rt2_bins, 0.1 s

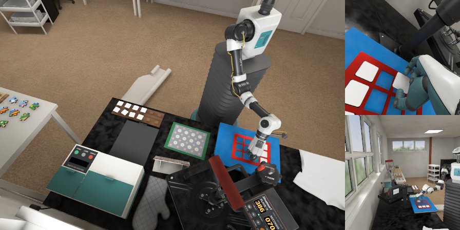R 597 -311 139, -2 0 -100, 68 -73 -2, 22, tips 17 21 107, 17 71 108, 6 45 65, -10 41 58, -22 41 53. Base. Camera 754 -942 1124, -50 26 -83, 40 91 4

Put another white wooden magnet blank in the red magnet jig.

0 132 133 124 128 127 133 238 128 128 128 128 128 128 128 128 128 128 128 128 128 128 128 128 128 128
